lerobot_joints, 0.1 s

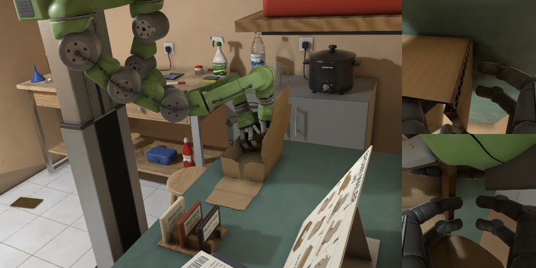R joints -33 41 5 60 159 114 81, 553 201 85, 3 36 -93, -13 93 35, 16, tips 18 -15 129, 18 17 131, -18 17 131, -18 -17 131. L joints 4 -26 48 86 158 103 53, 498 180 20, 39 -15 -91, 7 99 -14, 22, tips 19 18 130, 18 -20 129, -18 -20 129, -18 17 130. Torso joints 715. Base. Camera 910 -1050 672, -43 81 -41, 90 43 -9
{"right_j1.pos": -33.4, "right_j2.pos": 41.3, "right_j3.pos": 5.2, "right_j4.pos": 60.3, "right_j5.pos": 158.7, "right_j6.pos": 114.3, "right_j7.pos": 81.4, "right_grip.pos": 12, "right_thumb_x.pos": 18.2, "right_thumb_y.pos": -14.8, "right_thumb_z.pos": 128.7, "right_index_x.pos": 18.4, "right_index_y.pos": 16.9, "right_index_z.pos": 130.6, "right_middle_x.pos": -18.4, "right_middle_y.pos": 16.7, "right_middle_z.pos": 130.6, "right_ring_x.pos": -18.4, "right_ring_y.pos": -17.2, "right_ring_z.pos": 131.3, "left_j1.pos": 3.6, "left_j2.pos": -25.9, "left_j3.pos": 47.7, "left_j4.pos": 86.2, "left_j5.pos": 157.9, "left_j6.pos": 103.3, "left_j7.pos": 52.9, "left_grip.pos": 17, "left_thumb_x.pos": 19.0, "left_thumb_y.pos": 17.8, "left_thumb_z.pos": 129.6, "left_index_x.pos": 18.4, "left_index_y.pos": -20.3, "left_index_z.pos": 128.8, "left_middle_x.pos": -18.4, "left_middle_y.pos": -20.1, "left_middle_z.pos": 128.5, "left_ring_x.pos": -18.4, "left_ring_y.pos": 17.4, "left_ring_z.pos": 129.9, "t1.pos": 714.8, "forward.pos": 0.0, "left.pos": 0.0, "turn_left.pos": 0.0}

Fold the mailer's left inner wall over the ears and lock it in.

{"right_j1.pos": -32.7, "right_j2.pos": 40.4, "right_j3.pos": 3.6, "right_j4.pos": 59.7, "right_j5.pos": 161.6, "right_j6.pos": 110.5, "right_j7.pos": 82.0, "right_grip.pos": 30, "right_thumb_x.pos": 18.2, "right_thumb_y.pos": -36.8, "right_thumb_z.pos": 139.7, "right_index_x.pos": 18.4, "right_index_y.pos": 16.8, "right_index_z.pos": 131.0, "right_middle_x.pos": -18.4, "right_middle_y.pos": 16.8, "right_middle_z.pos": 130.9, "right_ring_x.pos": -18.4, "right_ring_y.pos": -26.4, "right_ring_z.pos": 135.3, "left_j1.pos": 3.6, "left_j2.pos": -25.5, "left_j3.pos": 47.7, "left_j4.pos": 85.8, "left_j5.pos": 157.8, "left_j6.pos": 103.6, "left_j7.pos": 52.7, "left_grip.pos": 21, "left_thumb_x.pos": 18.0, "left_thumb_y.pos": 20.5, "left_thumb_z.pos": 130.8, "left_index_x.pos": 18.4, "left_index_y.pos": -20.9, "left_index_z.pos": 130.2, "left_middle_x.pos": -18.4, "left_middle_y.pos": -21.1, "left_middle_z.pos": 130.5, "left_ring_x.pos": -18.4, "left_ring_y.pos": 19.7, "left_ring_z.pos": 129.6, "t1.pos": 713.3, "forward.pos": 0.2, "left.pos": 0.0, "turn_left.pos": 0.0}
